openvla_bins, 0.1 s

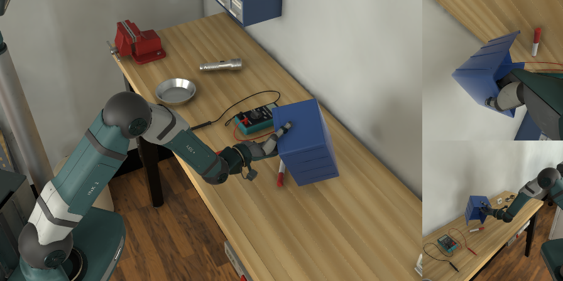R 210 -38 1408, 66 -73 -18, 49 23 84, 0, tips 15 43 124, 22 54 125, 5 56 123. Camera 1196, -5 -73 -68

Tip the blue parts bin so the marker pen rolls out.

128 128 128 131 131 125 0 128 128 128 128 128 128 128 128 128
